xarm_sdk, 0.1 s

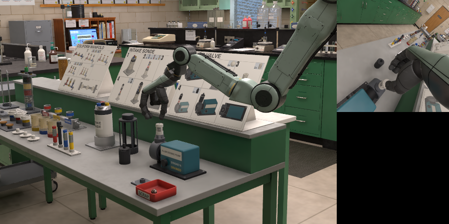R 713 108 198, 0 0 -100, 99 17 0, 36, tips 19 29 148, 31 84 150, 8 84 150, -13 48 79. Base. Camera -402 1423 578, 61 -76 -21, -78 -62 -2
arm.set_servo_cartesian([713.5, 108.2, 198.2, -180.0, 0.0, 99.5])
arm.set_gripper_position(267)
arm.move_thumb(19.4, 28.6, 148.2)
arm.move_index(31.2, 84.0, 150.1)
arm.move_middle(7.9, 83.7, 149.8)
arm.move_ring(-13.3, 48.1, 79.5)
base.move(0.0, 0.0, 0.0)

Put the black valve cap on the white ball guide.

arm.set_servo_cartesian([754.4, 129.0, 201.1, -180.0, 0.0, 100.5])
arm.set_gripper_position(347)
arm.move_thumb(19.4, 21.6, 148.2)
arm.move_index(30.2, 91.0, 150.1)
arm.move_middle(7.9, 90.7, 149.8)
arm.move_ring(-13.3, 48.0, 79.1)
